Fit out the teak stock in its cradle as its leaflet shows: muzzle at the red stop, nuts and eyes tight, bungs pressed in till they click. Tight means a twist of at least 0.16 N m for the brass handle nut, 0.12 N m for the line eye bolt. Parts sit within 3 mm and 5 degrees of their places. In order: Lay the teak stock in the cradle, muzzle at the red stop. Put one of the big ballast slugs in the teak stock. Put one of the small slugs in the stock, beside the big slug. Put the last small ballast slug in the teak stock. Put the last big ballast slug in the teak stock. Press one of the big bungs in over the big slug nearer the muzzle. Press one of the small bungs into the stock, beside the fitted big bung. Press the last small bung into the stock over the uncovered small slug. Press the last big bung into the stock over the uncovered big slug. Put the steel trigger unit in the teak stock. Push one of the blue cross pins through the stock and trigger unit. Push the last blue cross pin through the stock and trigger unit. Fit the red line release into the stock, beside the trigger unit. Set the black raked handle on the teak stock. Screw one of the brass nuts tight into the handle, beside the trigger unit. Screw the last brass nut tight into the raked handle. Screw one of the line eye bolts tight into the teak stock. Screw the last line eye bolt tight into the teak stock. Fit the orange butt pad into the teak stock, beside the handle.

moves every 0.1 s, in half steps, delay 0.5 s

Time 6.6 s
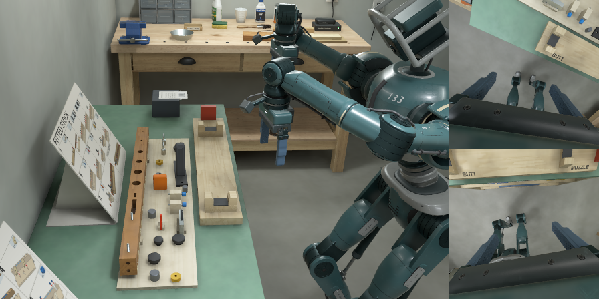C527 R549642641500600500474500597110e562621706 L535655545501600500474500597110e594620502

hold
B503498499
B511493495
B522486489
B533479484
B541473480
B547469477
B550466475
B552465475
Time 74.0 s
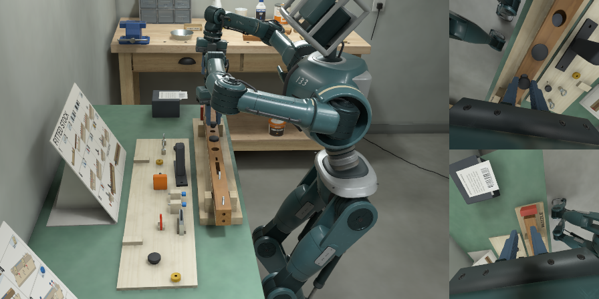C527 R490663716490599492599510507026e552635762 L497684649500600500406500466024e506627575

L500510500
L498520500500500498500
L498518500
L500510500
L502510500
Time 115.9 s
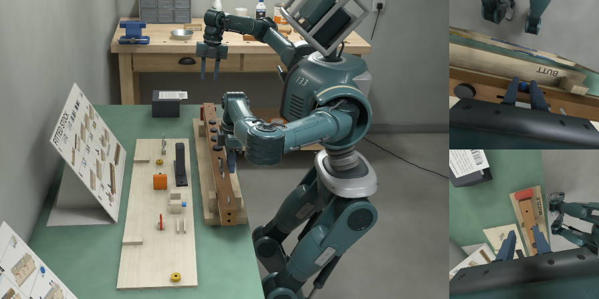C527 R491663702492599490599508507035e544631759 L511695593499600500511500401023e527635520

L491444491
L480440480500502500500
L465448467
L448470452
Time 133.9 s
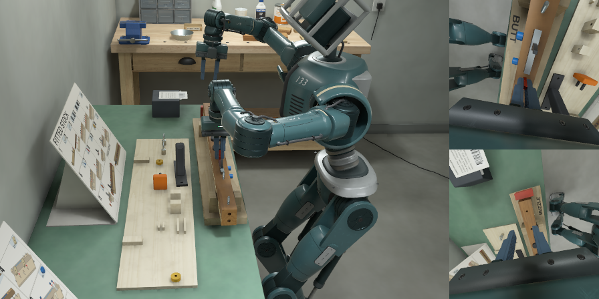C527 R491663702492599490599508507035e544631759 L502690601502600500401502489005e521634528

hold
hold
hold
hold
hold
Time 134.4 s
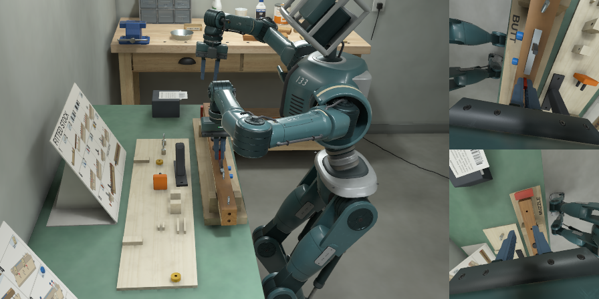C527 R491663702492599490599508507035e544631759 L502690601501600500401501489010e521634528

hold
L500488500
L500474500
L500462500
L498456502500500500530
L483460511
L462470521500498500500
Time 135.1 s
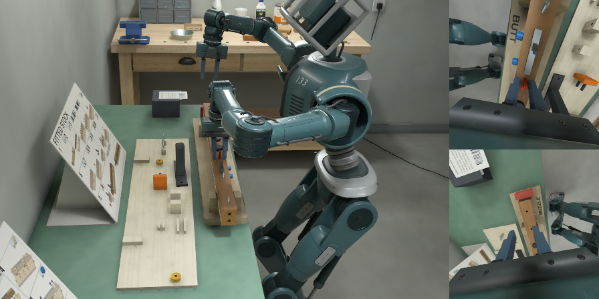C527 R491663702492599490599508507035e544631759 L502689601502600500401502489020e521634528

L435486535500496500500
L412500547
L403512552500498502500
L406520548500496504500
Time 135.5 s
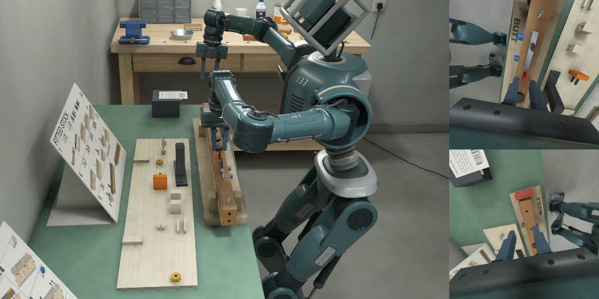C527 R491663702492599490599508507035e544631759 L502681601501600500401501489027e521631528

L422524540
L443524529
L469516515
hold
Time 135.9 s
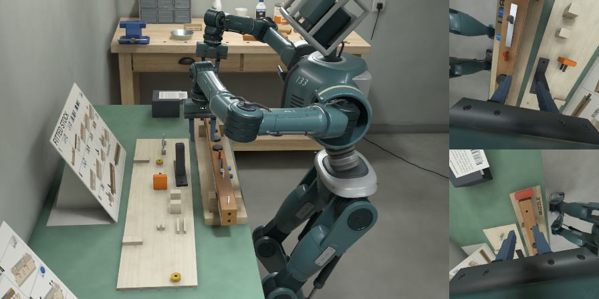C527 R491663702492599490599508507035e544631759 L486679610502600500401502488050e515629538

hold
hold
hold
L498518500
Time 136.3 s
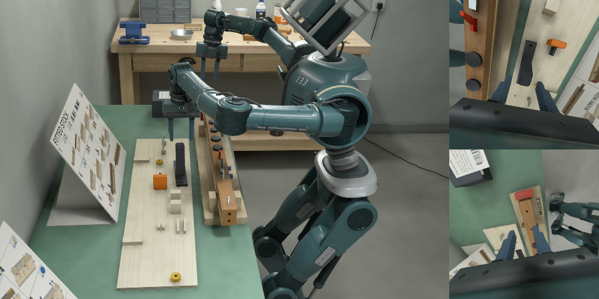C527 R491663702492599490599508507035e544631759 L471684618501600500401501486050e509632553

L498538498e498512500
L500550498e498516500
L500548500
L500538500
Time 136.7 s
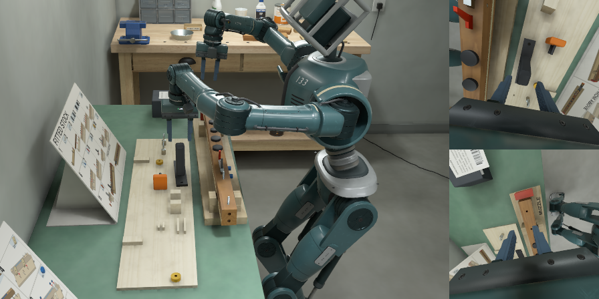C527 R491663702492599490599508507035e544631759 L471684618500600500401500486050e509632553

L500524500
L500512500
hold
hold
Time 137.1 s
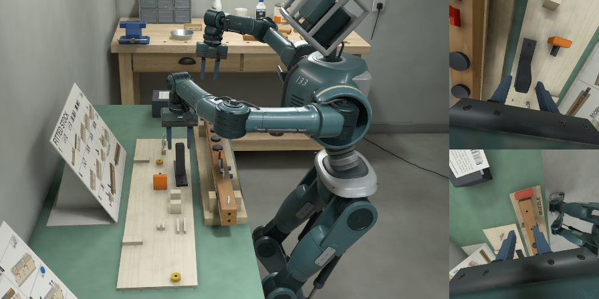C527 R491663702493599490599508507035e544631759 L471694617500600500401500486050e508636552

L500500500500500500460
L500500500500500500460
L500500500500500500460
L500500500500500500460
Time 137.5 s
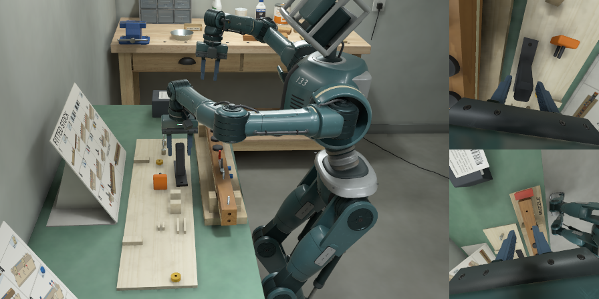C527 R491663702492599490599508507035e544631759 L471697617500600500401500486050e508638552

hold
hold
hold
hold
L500486500
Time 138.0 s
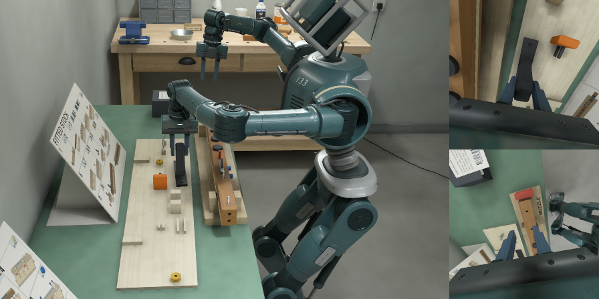C527 R491663702492599490599508507035e544631759 L471697617500600500401500486028e508638552

L500468500
L502444498500496500500
L505426492500488500500
L511410483500474500500
L516406471500460500500
L521416462500448500500
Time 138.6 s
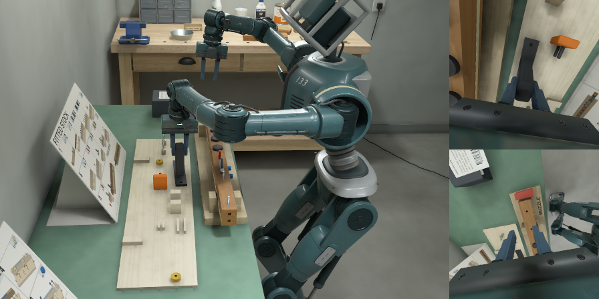C527 R491663702493599490599508507035e544631759 L471696617500600500401500486027e508637552

L526432456500440500500
L528448454500436500500
L526460452500434498500
L526468452500434498500
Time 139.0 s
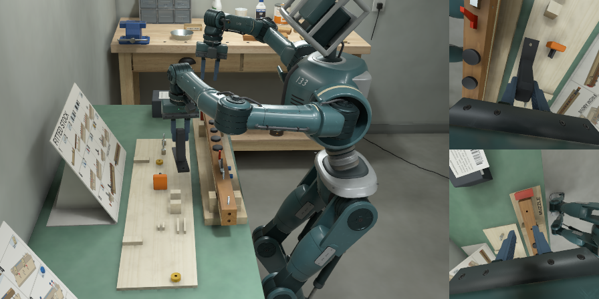C527 R491663702493599490599508507035e544631759 L472681615500600500403500476027e510630551

L526474454500434500500
L526480454500436500500
L526484454500436500500e534484459
L526486454500434500500e535484461
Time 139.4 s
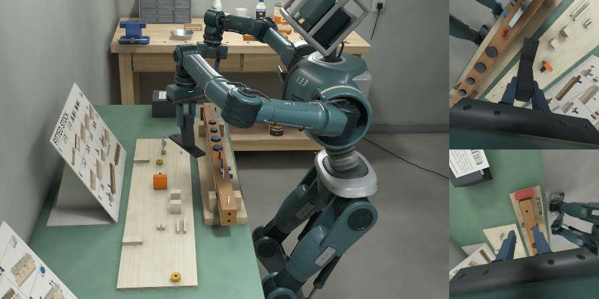C527 R491663702493599490599508507035e544631759 L477665606499600500423499437027e515622542

L526490454500434498500e535490461
L526494452500436498500
L524494452500436500500
L524496454500434500500
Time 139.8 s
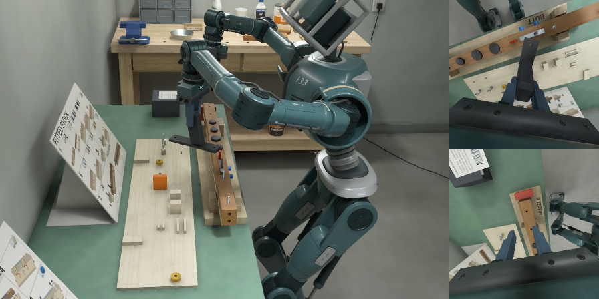C527 R491663702493599490599508507035e544631759 L483659595500600500468500405027e523617530

L526498454500434500500
L526502454500436500500
L526504452500436498500
L526504452502434498500
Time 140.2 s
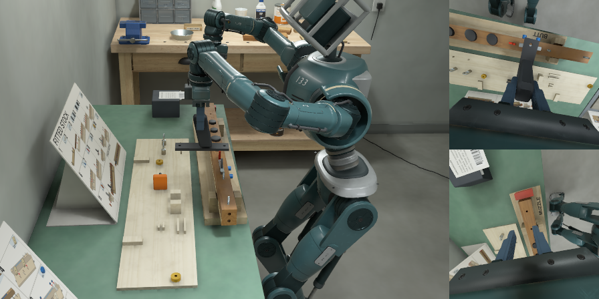C527 R491663702492599490599508507035e544631759 L489657584500600500517500402027e531616522

L526506454500434500500
L526510454500436500500e545508472
L526512454500436500500e546510472
L526514454500434500500e546512474
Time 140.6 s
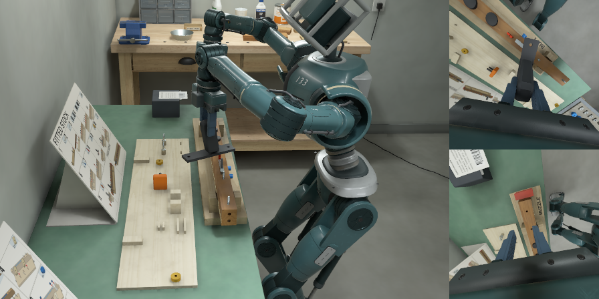C527 R491663702493599490599508507035e544631759 L494657575499600500558500418027e538617516

L524516454500436500500
L519520463500448498500
L514522473500462498500
L507514487500480500500
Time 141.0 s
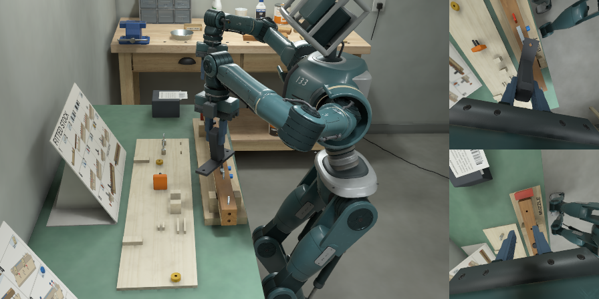C527 R491663702493599490599508507035e544631759 L500659563500600500592500462027e550620507

L502502496
hold
L500498500
hold
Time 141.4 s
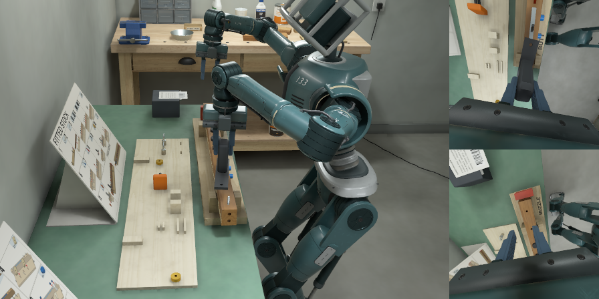C527 R491663702492599490599508507035e544631759 L505663555500600500600500504027e558624503

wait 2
L508506501
L514514501498498502500
L510512499
L502508500
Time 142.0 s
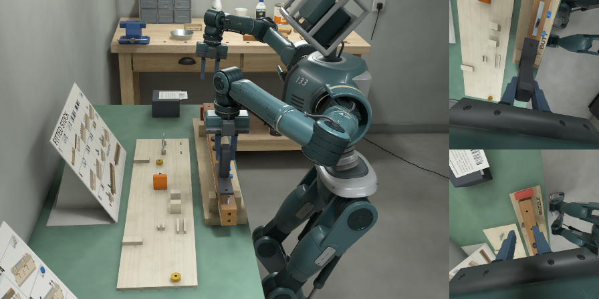C527 R491663702492599490599508507035e544631759 L506664553500600500600500509027e559624502

L500508500
L500508500
hold
hold
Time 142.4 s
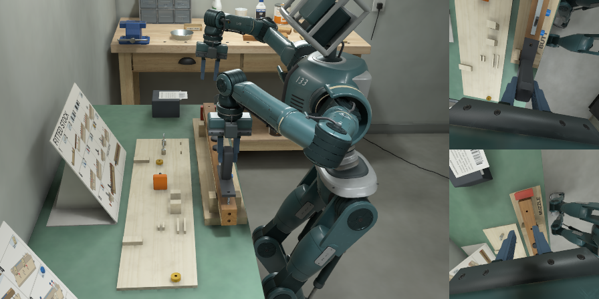C527 R491663702492599490599508507035e544631759 L508666553499600499599501510027e560625501

L500500500
hold
hold
L500506500
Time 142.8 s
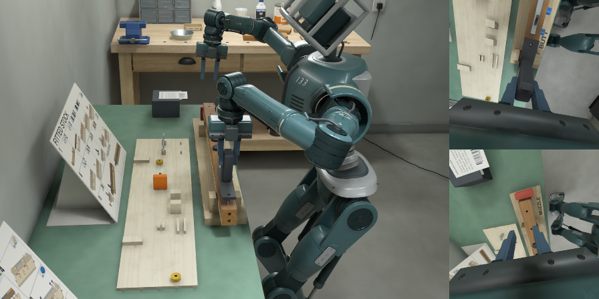C527 R491663702492599490599508507035e544631759 L508668553499600499599501510027e560626501

L500516500
L500520500
L500518500
L500514500
L500508500
L500504500
hold
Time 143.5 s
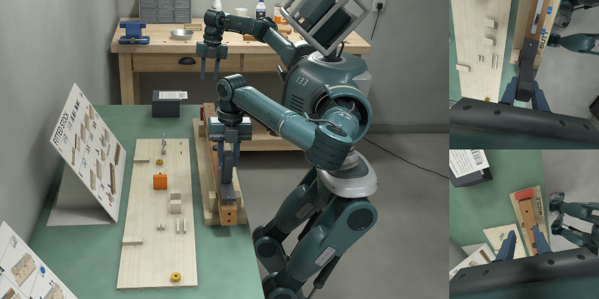C527 R491663702492599490599508507035e544631759 L508671553499600499599501510027e561627501

hold
L500500500500500500514
L500500500500500500511
hold
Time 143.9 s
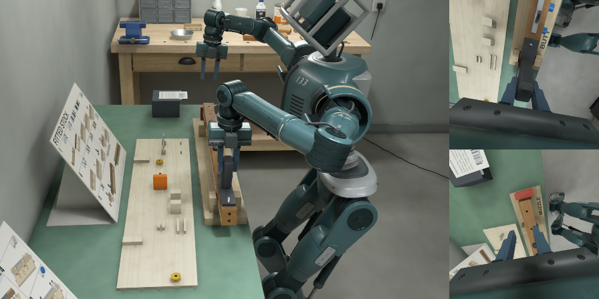C527 R491663702492599490599508507035e544631759 L508673553499600499599501510027e561628501

hold
hold
hold
L500486500
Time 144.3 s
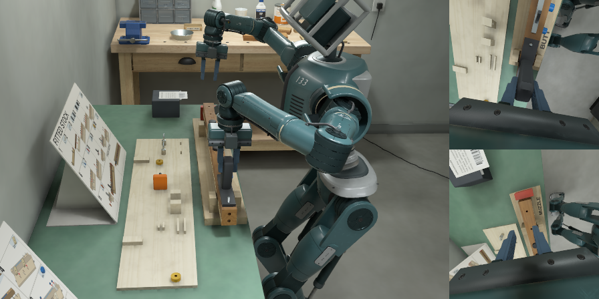C527 R491663702492599490599508507035e544631759 L508673553499600499599501510032e561628501

L500468500
L500454500
L500448504498502500505
L491456515498506500500
L479474530498512500500
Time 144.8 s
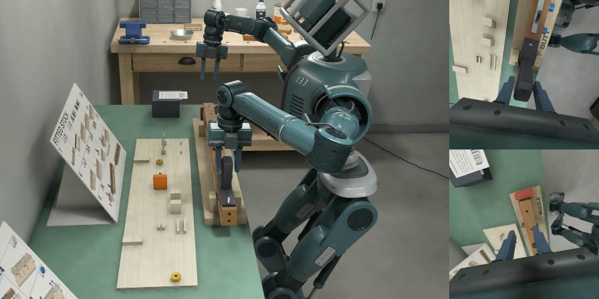C527 R491663702492599490599508507035e544631759 L508672553499600499599501510038e561628501

L461500553498520500500e443468533
L446522574498528500500
L441534581498532500500
L441542581498532500500
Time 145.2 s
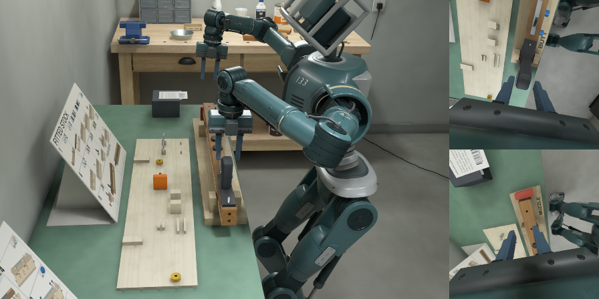C527 R491663702492599490599508507035e544631759 L507662555499600498600501508043e558624503

L441548579498532502500
L443550580498532502500
L443550580498532502500
L443552578498530502500
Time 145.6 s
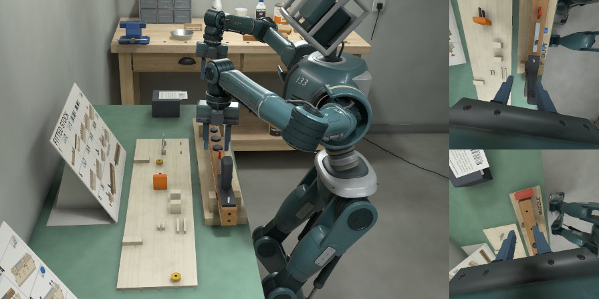C527 R491663702492599490599508507035e544631759 L496665569499600497599501489043e543618512

L443554578498530502500e439516577
L443554578498530502500e445518580
L441554577498530504500
L443556578498530504500
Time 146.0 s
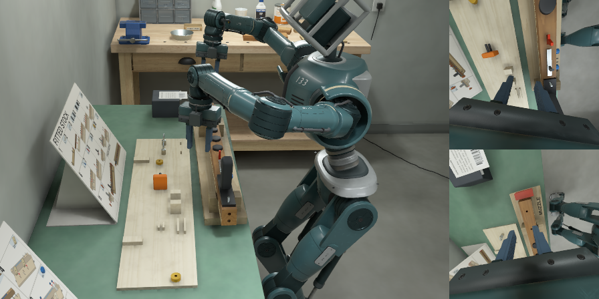C527 R491663702492599490599508507035e544631759 L484676587498600495594500465043e526620526

L444558576498530504500
L444558576498530502500
L444556576498530502500
L444556574498530504500
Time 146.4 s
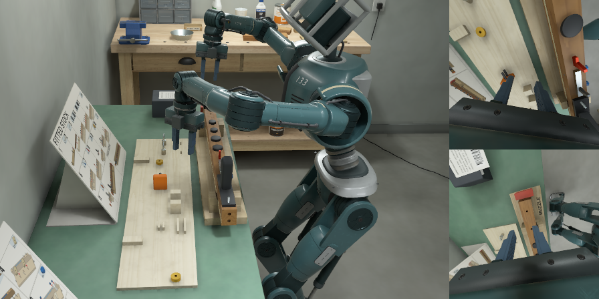C527 R491663702492599490599508507035e544631759 L472688604496600494583500445043e513624544

L453548562500526504500
L466536545500518504500
L480520522500510504500
hold
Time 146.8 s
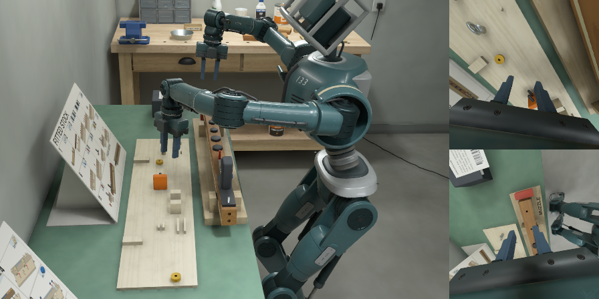C527 R491663702492599490599508507035e544631759 L460700621494600493569499427043e506633564

hold
hold
hold
hold
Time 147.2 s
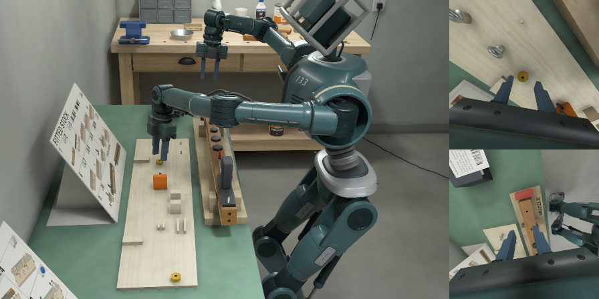C527 R491663702492599490599508507035e544631759 L452708631492599493558499418043e505640578

hold
hold
L498500500
hold
L500500500
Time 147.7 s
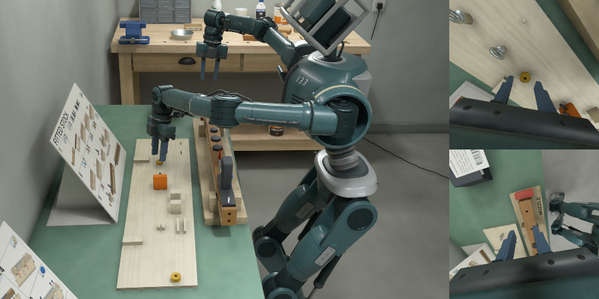C527 R491663702492599490599508507035e544631759 L452708631491599494558500418043e505640578

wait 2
L502510500
L504522500
L504526500
L500520500
L500512500
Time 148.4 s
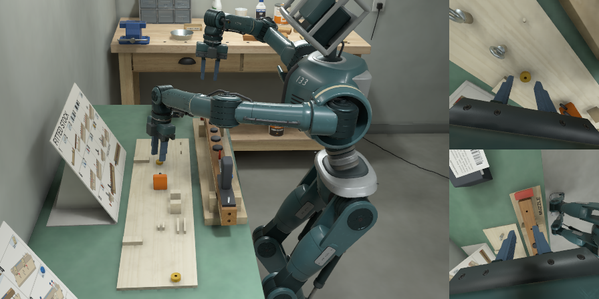C527 R491663702492599490599508507035e544631759 L452708631491599494558500418043e505640578

hold
hold
L500500500500500498460
L500500500500500498460
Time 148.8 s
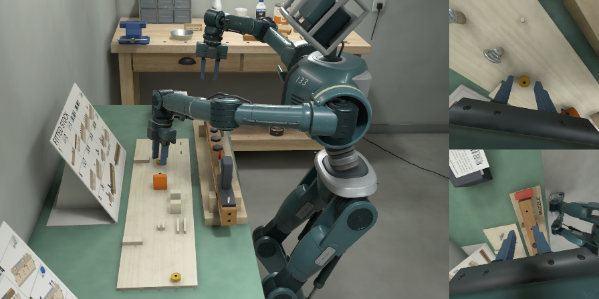C527 R491663702492599490599508507035e544631759 L453713631491599494558500418043e505642578

L500500502500500500460
hold
hold
hold
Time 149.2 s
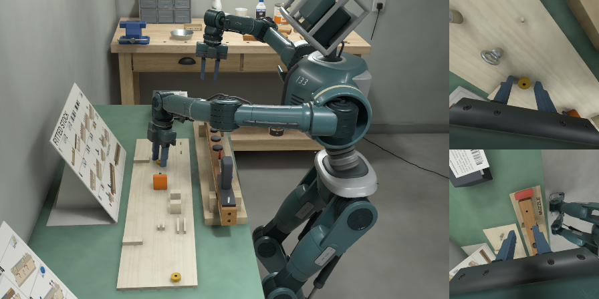C527 R491663702492599490599508507035e544631759 L453713631491599494558500418039e505642578

hold
hold
L500486500
L502470498
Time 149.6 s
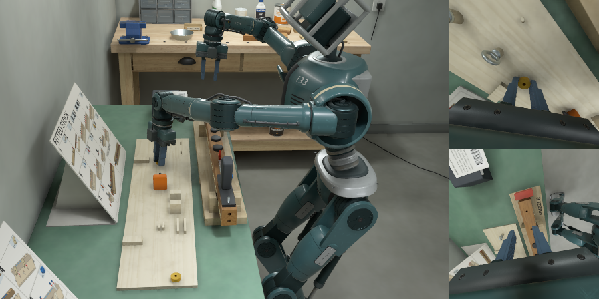C527 R491663702492599490599508507035e544631759 L453713631491599494558500418024e505642579

L513458485500492500500
L527450470500484500500
L540446455500476500500
L553446444500470498500
L559450437500468498500
L560452435500466498500
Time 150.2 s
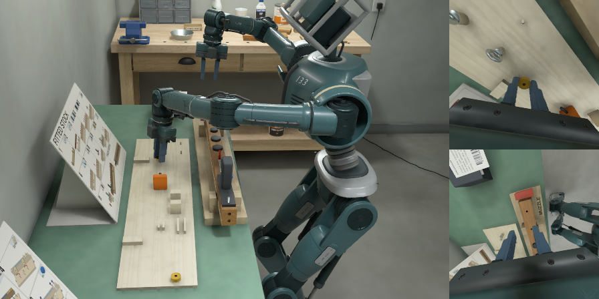C527 R491663702492599490599508507035e544631759 L454708630491599493559500420024e505639576

L562456433500464498500
L562458433500464498500
L564460433500462498500e538464429
L564462433500462498500
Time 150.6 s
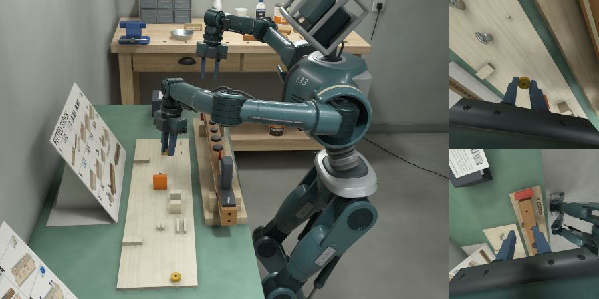C527 R491663702493599490599508507035e544631759 L464696618492599492575501434024e507630559

L564464431500462498500
L564468429500462498500
L566472427500462498500
L566478427500462498500
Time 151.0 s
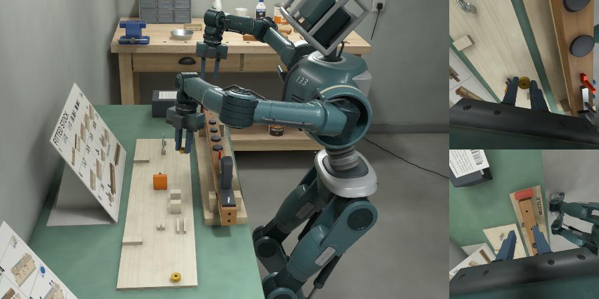C527 R491663702493599490599508507035e544631759 L478686604495599491590501456024e515622542

L564490433500462498500
L557502439498466498500
L540516457498476498500
L522524476500488498500
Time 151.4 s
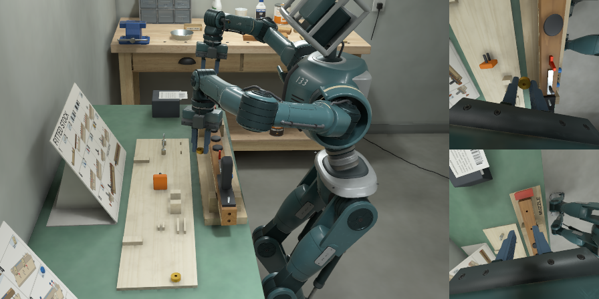C527 R491663702493599490599508507035e544631759 L492679588497599490599501484024e526618526

L509518491500496500500
L502506498500498500500
L500502500
hold
